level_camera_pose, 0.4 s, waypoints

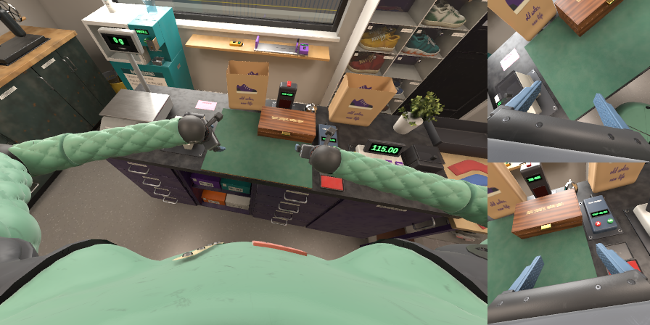R 279 603 440, 13 70 70, 98 0 -19, 101. L -117 595 492, 23 82 52, 48 37 -80, 100. Base. Head 0 58. Camera 1681, 0 85 53, 100 0 0
R570651360513570570598500481101 L471649373523582552548537420100 B500500500 E500500

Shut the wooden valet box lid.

done
